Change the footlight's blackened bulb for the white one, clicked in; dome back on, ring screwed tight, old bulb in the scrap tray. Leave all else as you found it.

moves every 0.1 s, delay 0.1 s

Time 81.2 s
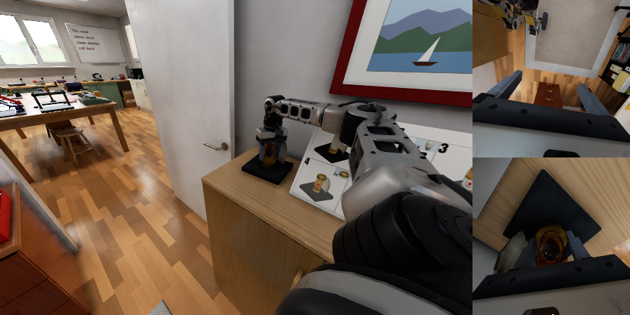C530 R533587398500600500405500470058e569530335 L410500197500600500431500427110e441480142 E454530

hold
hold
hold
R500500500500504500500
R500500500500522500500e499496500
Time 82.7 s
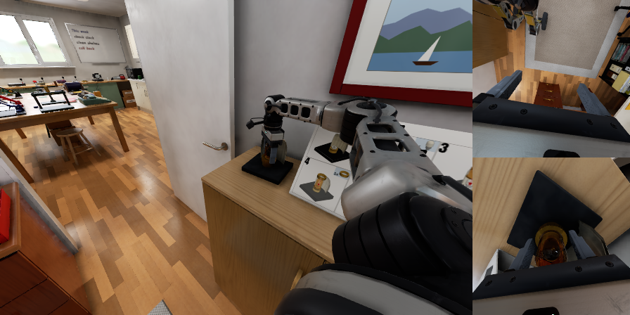C530 R533586398501600500493500600068e569528336 L410500197500600500431500427110e441480142 E454530

R500500500501554500500
R500500500501554500500
R500500500500554501500e500498500
R500500500500554501500
R500500500500554500500
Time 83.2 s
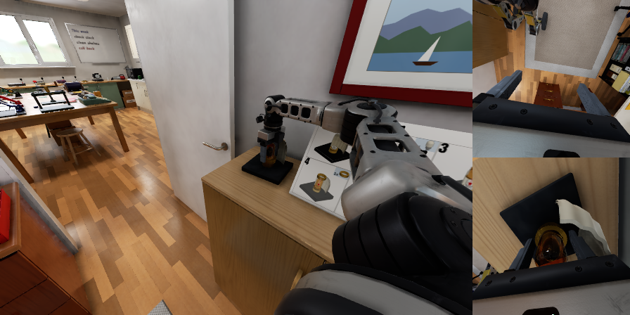C530 R533587398500600500580500560068e569529335 L410500197500600500431500427110e441480142 E454530

R500500500500555500500
R500500500500555500500
R500500500500554500500e499497500
R500500500500554500500
R500499501500554501500
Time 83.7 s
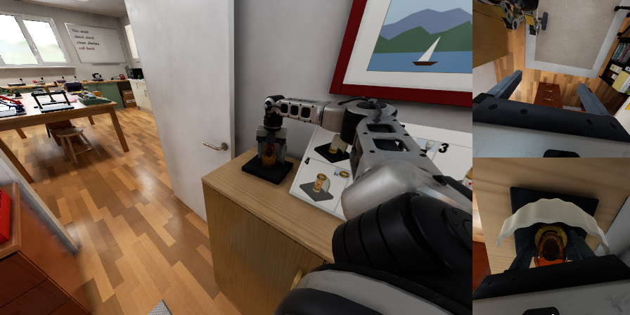C530 R533586398501600500593499464068e569528335 L410500197500600500431500427110e441480142 E454530

R500500500500554500500
R500501500500554500500
R500500500500554500500
R500500500500554500500e500497499
R500500500500554500500
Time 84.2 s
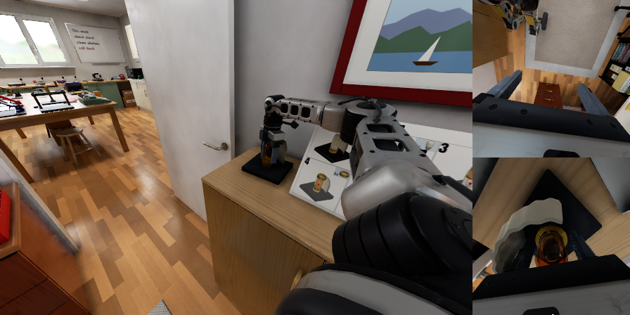C530 R533586398500600500521500402068e569528335 L410500197500600500431500427110e441480142 E454530

R500500500500554500500
R500500500500550500500
R500500500500532500500
R500500500500512500500
hold
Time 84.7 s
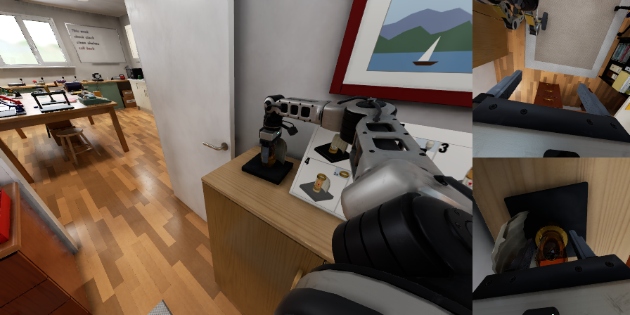C530 R533586398501600500446500416068e569528336 L410500197500600500431500427110e441480142 E454530

R500500500500500500477
hold
hold
hold
R500500500500496500500
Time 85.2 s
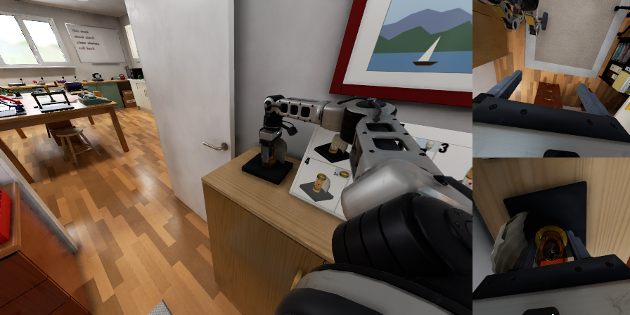C530 R533586398501600500445500416058e569528336 L410500197500600500431500427110e441480142 E454530

R500500500500477500500
R500500500500458500500
R500500500500448500500e501497498
R500500500500446500500
R500500500500446500500
